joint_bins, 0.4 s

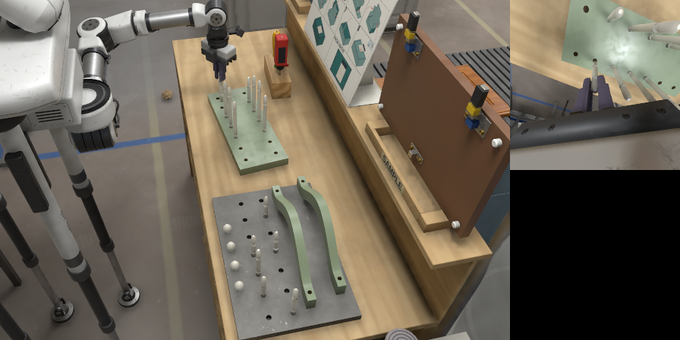R joints -93 98 82 100 81 96 133, 614 341 164, 0 0 -100, 62 -78 0, 11. Torso joints 631. Camera 448 -966 1079, 15 68 -72, 98 -21 0

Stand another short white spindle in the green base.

127 122 135 131 135 122 127 0 128
